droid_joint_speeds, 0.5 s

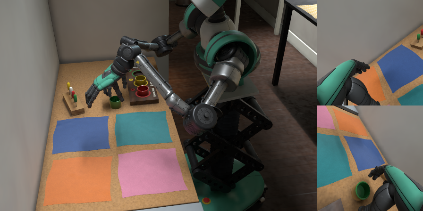R joints 48 30 -42 114 41 -83 18, 496 -40 888, -1 -1 -100, 81 59 -1, 78, tips 14 0 124, 24 93 125, 6 93 125, -10 40 66, -21 39 59. L joints 58 49 -25 113 50 -98 34, 540 255 1026, 0 0 -100, -100 0 0, 96, tips 15 12 123, 21 -106 124, 4 -106 125, -12 -107 122, -28 -104 102. Torso joints 222. Base. Camera 500 1403 1763, -11 -82 -56, -99 15 -1

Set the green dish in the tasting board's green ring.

[-0.14, 0.01, -0.07, -0.11, -0.12, 0.22, -0.05, 0.18, 0.000, 0.000, 0.000, 0.000, 0.000, 0.000, 0.000, 0.000, 0.000, 0.000, 0.000, 0.000, 0.000, 0.000, 0.000, 0.00, 0.00, 0.00, 0.00, 0.00, 0.00, 0.00, 0.00, 0.000, 0.000, 0.000, 0.000, 0.000, 0.000, 0.000, 0.000, 0.000, 0.000, 0.000, 0.000, 0.000, 0.000, 0.000, 0.000, 0.000, 0.000, 0.000]
